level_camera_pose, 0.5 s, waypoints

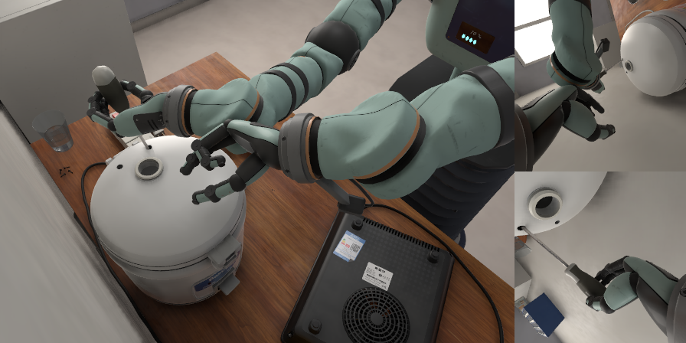R -201 386 421, -61 6 79, -78 16 -61, 23, tips 12 20 104, 19 56 105, 5 56 105. L -65 351 247, -81 47 -36, 41 0 -91, 15, tips 13 -20 104, 13 -59 105, 5 -37 62. Camera 778, 1 80 59, 100 -1 0
R450596355439506579422516439023t500500500i500500500m500500500 L484588312419547464541500409015t500500500i500500500m500500500

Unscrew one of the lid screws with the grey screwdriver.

R450598355439506579423517439008t503515496i499493498m500493497
